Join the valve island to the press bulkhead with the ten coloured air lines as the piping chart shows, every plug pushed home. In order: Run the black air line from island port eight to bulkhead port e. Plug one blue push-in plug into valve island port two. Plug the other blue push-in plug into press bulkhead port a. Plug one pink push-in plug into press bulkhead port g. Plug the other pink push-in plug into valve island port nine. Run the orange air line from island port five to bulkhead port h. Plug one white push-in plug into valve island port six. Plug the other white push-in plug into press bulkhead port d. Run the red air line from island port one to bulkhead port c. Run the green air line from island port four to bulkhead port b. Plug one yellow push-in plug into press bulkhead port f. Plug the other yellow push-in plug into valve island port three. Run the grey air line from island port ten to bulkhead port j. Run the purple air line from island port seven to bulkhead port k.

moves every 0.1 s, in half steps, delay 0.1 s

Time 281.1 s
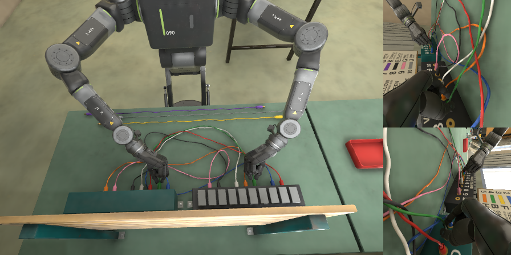C560 R462690300505570428600498505000t515538624i516556625m507544575r490540566l478539559e390612378 L552690303499570428600502501000t515464624i516443625m507456574r490460566l479461560e595612397

R498492490t500505500 L500494490t500496500i501504500
R497494484t499506500i501494499 L500494486t500496500i501505500
R497494480t499505499i501496499 L501494482t499495500i500505499
R495496478t499509497i502490497m500500498r500500499 L501496480t499494500i500501500
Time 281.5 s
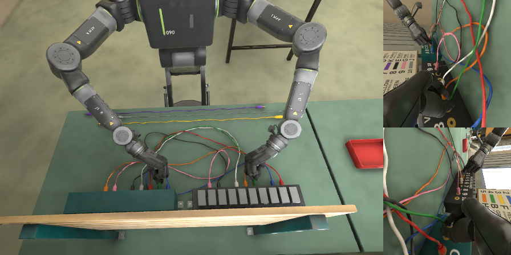C560 R462690300505570429600498505000t517540626i516554626m507544575r490540566l478539559e391612377 L553690302499570428600502500000t516462625i517446626m507456574r490460566l479461560e594612396

R495496474t499514494i502485494m500500497r500500497l501500497 L503496478t499493498i501507498m500500499r500500499l500500499
R495496472t499517493i502482493m500500497 L503496474t499488495i502513495m500500497r500500497l500500498
R495496472m500500497r500500497 L503496472t499484493i503519493l501500497
R495498478m500500497r500500497l501501497 Lm500500497r500500497
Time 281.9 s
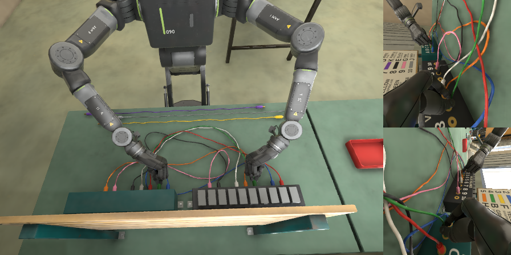C560 R462689298505570429600498505000t519541625i519551626m507544572r490540563l479539557e393611377 L553689301498570429600502500000t518460625i517447626m507456573r490460565l479461559e592612395

Ri494486494m500500497 Lm500500497r500500497l501499497
Rm500500497r500501497 Lm500500497r500500497
Rm500500497r500501497l500500498 Lm500500497r500500497l500500498
Rm500500497l500500498 Lm500500497r500500497l500500498
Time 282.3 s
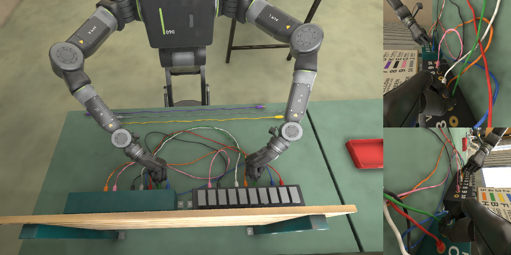C560 R462689297505570429600498505000t522541625i527550626m507544568r490540560l479540554e394611376 L552689300498570429600502500000t522460625i523449626m507456569r490460561l479460555e592612394

R498498494t495514495i493487495m500500497r500501497 L502502494t495485494i496514494m500500497l500500498
R500500510i493488495m500500497l500501498 L500504510t494486495i495513495m500500497r500499497l500499498
R501500516t496513495i494488495 L499504516m500500497l500499498
Rt498513495m500501498r500501499 L500500512t497488496i499511496
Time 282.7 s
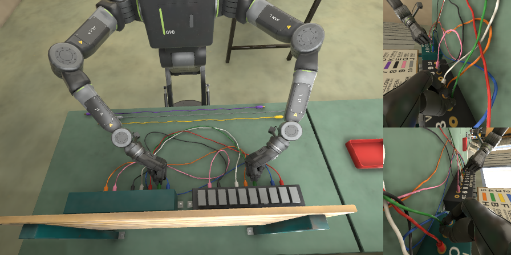C560 R462690298504570429600498505000t518541625i521551626m507544564r490541557l478540552e391612377 L552689301499570428600502500000t518459625i517449626m507456565r490460558l479460553e594612396

Rr500502499l500501499 Lm500499498r500499499l500499499
R500494508t500514496 L500496508t498490496i502511496l500499499
Rl500501500 Lt498491497i501510497r499498500
R500496506i500487495 Lt498490496r499498500
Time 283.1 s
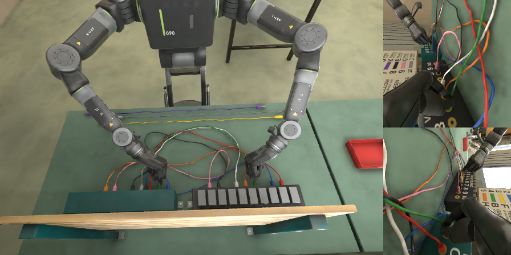C560 R462690298504570428600498505000t516541625i519552626m507545563r490543556l478542550e391612378 L552689301499569428600502501000t518460625i517449625m507455563r490459557l478459551e594612396

R500496506500500500500 Lt498487496i502512496r499498499
L500498506r500499499
Rt501513495 Lt499487496
R500494504t501507497i501493497m500499503r500499502l500499501 L500498504t499493497i501507497m500500503r500501502l500501501
Rt501497499i500504500m500499506r500499503l501498505 L500496504t498503499i500497500m500501506r500503504l501502506
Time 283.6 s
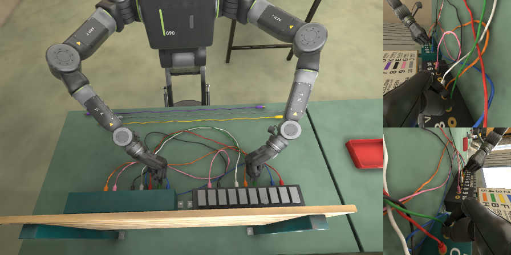C560 R462690299504570428600499504000t515541625i517552626m507545563r490543556l478542551e391612378 L552689301499569428600502501000t517460625i516448626m507455563r490457556l478458551e594612397

R500494504t500490499i498514501m499499510r500498508l501498507 Lt498510499i499488500m500503509r500502508l501502505
Rt500490500i498513500m499500509r500499505l501498506 Lt498511500i499490499m500501508r500501504
Rt500491500i499512498l500499504 L498496504i499491499r500500502l500500502
Rt500496500i499504499m500500502r500500502l500500502 Lt500503500i500497499r500500502l500500502
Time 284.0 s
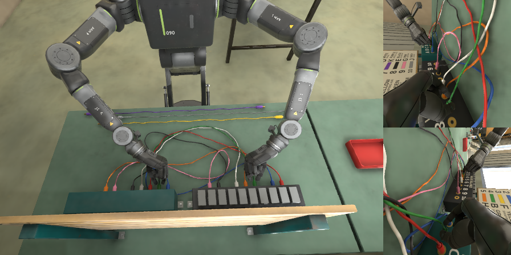C560 R462689299504570428600499505008t515530625i515563625m506544574r490541563l479539558e391611378 L553689302499569428600502501008t515470624i515437625m507457573r490459563l479461556e594612397

Rt500499500i500501500 Li500499500m499500501r500501503
Rt500501500r500500502 Lr500500502l500500502
Rr500500502 Lr500500502
L498498502
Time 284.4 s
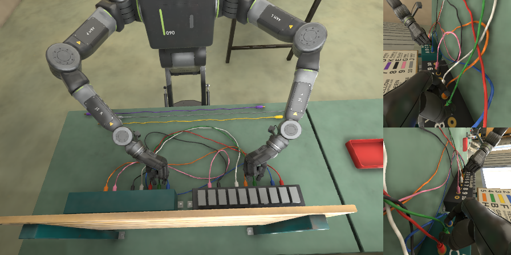C560 R462690299504570428600499505009t515530624i515564625m506544574r490541565l478539559e391612378 L552689302499570428600502501009t515470624i516436625m506457574r490460565l478461559e594612396

Rr500499501 Ll501500501
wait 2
R498492502500502500500 L498490504500498500500
R498484506500504500500 L498484508500496500500
R496474514500510500500 L500476514500490500500
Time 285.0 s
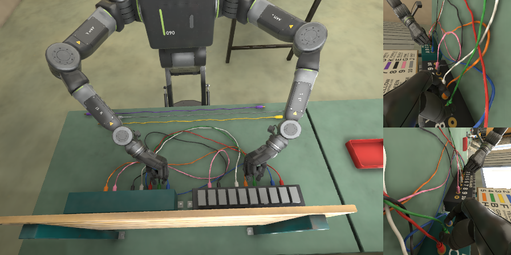C560 R462689299504570428600499504009t515530624i515564625m506544574r490540566l478539559e391611378 L552689302500570428600502501009t515470624i516436625m506457574r490460566l479461559e594611396

R489472524500514500500 L503470522498486500500
R479472535500522500500 L509470534498480500500
R467476545498528500500 L519476545500472500500
R454484555498532500500 L526484557500466500500
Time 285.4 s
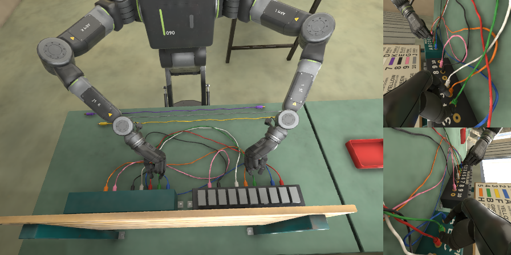C560 R457683306493570429599499488009t515530624i515564625m506544574r490540566l478539559e383609382 L555683308510569429599502516009t515470624i516436625m506457574r490460566l479461559e601606404

R442492562500536500500e443516542 L530492565500464500500
R438496566500538500500 L534496567500462500500
R438498564500538500500 L536498567500462500500
R436500564500538500500 L536498567500462498500
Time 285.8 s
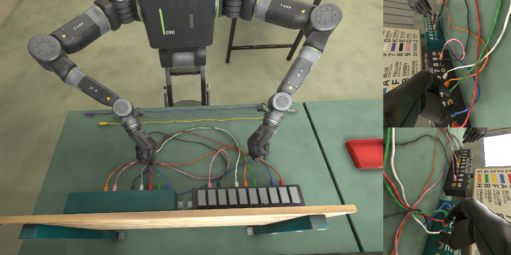C560 R444682319474570433593498463009t515530624i515564625m506544574r490540566l478539559e371613391 L563682322529569434591502542009t515470624i516436625m506457574r490460566l479461559e610608417

R436498564500538500500 L536498565500462498500
R436498564500538500500 L536498565500462500500
R436500564500538502500e473506533 L536498565500462500500e519506543
R436500564500538502500e477504529 L536498565500462500500e513502536
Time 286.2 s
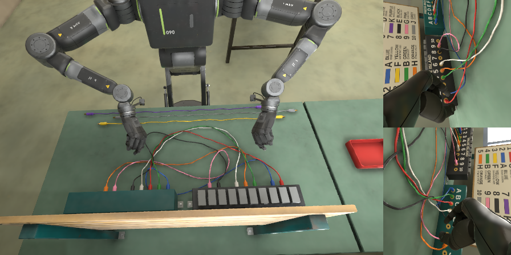C560 R432682331459570441581498442009t515530624i515564625m506544574r490540566l478539559e365616398 L570682334544569443578502563009t515470624i516436625m506457574r490460566l479461559e614611426

R436498564500538502500e477506531 L536498565500462500500
R434500564500540500500e479508531 L538500565500460500500
R436500564500540500500 L538500563500460498500
R436504562502538500500 L536504563502462500500
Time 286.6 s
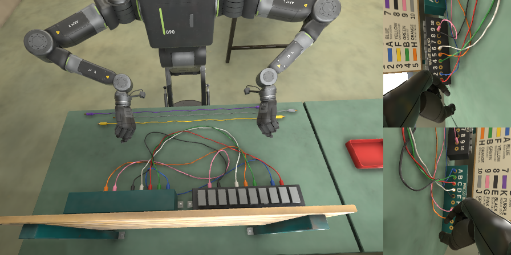C560 R418682344445569454562498422009t515530624i515564625m506544574r490540566l478539559e360617405 L578682349558569457557503582009t515470624i516436625m506457574r490460566l479461559e617611434

R436508560502538502500 L536506563502462500500
R436516560500538502500 L536516561500460498500
R436526560500538502500 L536524559500462498500
R436536558502540500500 L536534559500462500500
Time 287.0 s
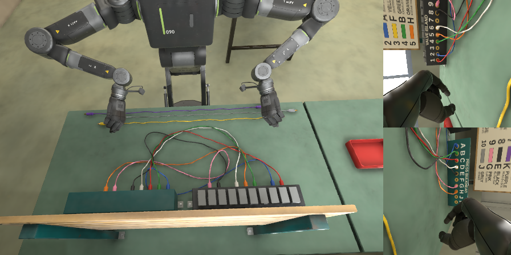C560 R404684358434569471539498408009t515530624i515564625m506544574r490540566l478539559e356619412 L586685363568569475532502595009t515470624i516436625m506457574r490460566l479461559e618613439

R438540554502538500500e496510514 L536540557500462500500
R444540548500534502500 L532540551502464500500
R453532540500530502500 L529534541502470498500
R465524533500522500500 L521524531502478498500
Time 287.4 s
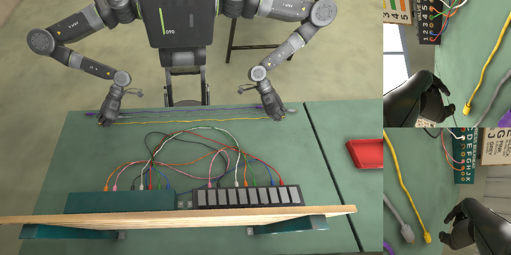C560 R390693371428569491511498401009t515530624i515564625m506544574r490540566l478539559e354623416 L594693376572569495504502600009t515470624i516436625m506457574r490460566l479461559e617616438

R477516521500514500500 L511516520500486500500
R490508510 L506506510
hold
hold
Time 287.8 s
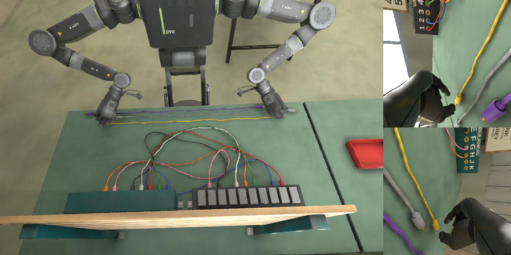C560 R387695374428569495505498400009t515530624i515564625m506544574r490540566l478539559e353623418 L596696379572570500498503600009t515470624i516436625m506457574r490460566l479461559e617617437

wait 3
R500500498 L500500498
hold
R500500498
hold
hold
R498508498502502500500 L500508500
R498518498 L498516500502500500500
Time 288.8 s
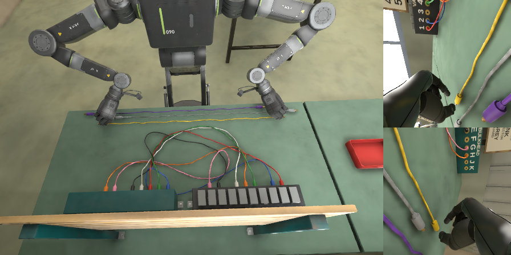C560 R387696373428569495505498400009t515530624i515564625m506544574r490540566l478539559e353623418 L596696379572570500498502600009t515470624i516436625m506457574r490460566l479461559e617617437

R498522498 L498520498
R500522498 L498520498
R500518500 L500516500e496504488
R500512500 L500512500e496500488
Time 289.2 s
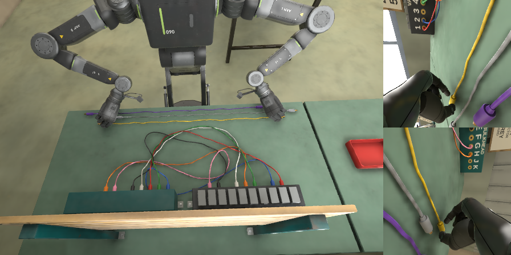C560 R387701373428569496504499400009t515530624i515564625m506544574r490540566l478539559e355626416 L596701379572569500498501600009t515470624i516436625m506457574r490460566l479461559e616619434

R500506500
Rt500503500i500497500 Lt500498500i500501500
Rt500505500i500495500 L500502500t500496500i500504500
R500502500i500495500
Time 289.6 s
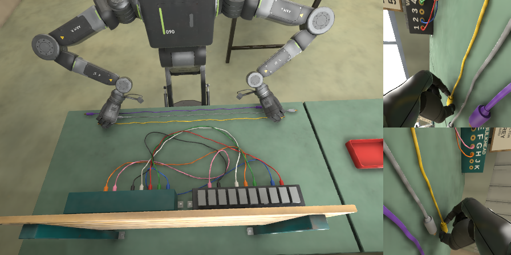C560 R387701373428569496504499400007t515531624i515563626m506544574r490540566l478539559e355626416 L596701379572570500498501600008t515469624i516436625m506457574r490460566l479461559e616619434

Rt500505500i500495500 Lt501496500i500504500
Rt501501500i500498500 Lt501496500i501505500
Rt501507498i501492498m500500499r500500499 Lt501496500i501505500
Rt502513495i502486495m500500497r500500497l501500497 Lt501500500
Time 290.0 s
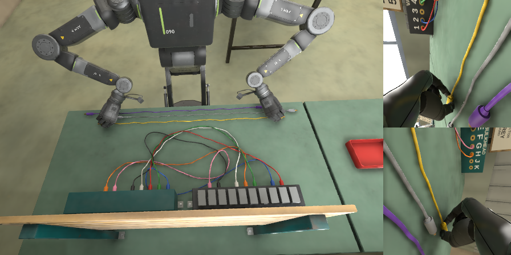C560 R387701373428569496504499400003t514534625i515560626m506544574r490540566l478539559e355626415 L596701379572569500498502600003t514466624i516439626m506457574r490460566l479461559e616619433

Rt502517494i503482493 Lt501494498i501507497r500500499
Rm500500497r500500497 Lt502488496i502513495m500500497r500500497l500500497
Rt502516495i503482493m500500497r500500497l500500498 Lt502482493i503517493
R500498500t502522492i504477490m500500497l500500498 L500500500t503478491i504521491r500500497
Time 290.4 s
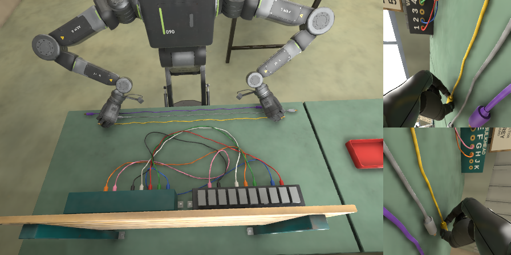C560 R387702373428569496504498400001t515536624i516559626m506544571r490540562l479539556e355626415 L596701379572569500498502600001t514465624i516441625m506457573r490460564l479461558e616619433

R500494498t503523491i505476489m500500497r500500497l500501498 L500494498t503478491i504522491m500500497r500500497l501499498
R500486492500498498500i504475489m500500497r500500497l501501498 L498488492500502500500t503478491i503523490m501500497l501499498
R502478486500494500500t504523491m500500497l500501498 L496480486500506500500i502523490m501500497r500500497l501499498
R505468474500490500500t504517494i503482493m500500497r500501497l500501498 L495468474500510500500t504486495i499516493m500500497r500500497l500500498
